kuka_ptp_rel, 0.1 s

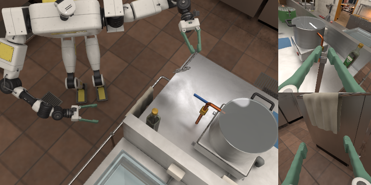R joints 79 23 -69 83 -35 15 -145, 552 93 714, 0 95 -31, 100 1 1, 105. L joints 116 103 -27 110 -69 1 -71, 521 669 1295, 95 10 -30, 10 -99 0, 17. Torso joints 295. Camera 1295 249 2390, -46 8 -88, 13 99 2

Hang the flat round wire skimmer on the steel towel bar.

L: PTP_REL {A1 -1.03, A2 0.22, A3 1.16, A4 0.45, A5 -0.04, A6 0.78, A7 0.43}
L: GRIP(0.2)
